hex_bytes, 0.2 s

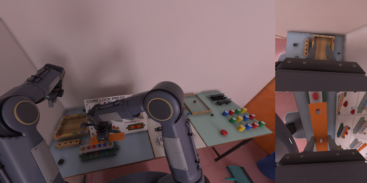R -177 579 271, 1 100 0, -17 1 99, 41. L -506 431 408, -46 88 -8, -18 0 98, 30. Base. Camera 736, 0 64 77, 100 0 0

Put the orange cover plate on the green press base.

9FC7E2831800800800B6D805800805800800800BAA800800800
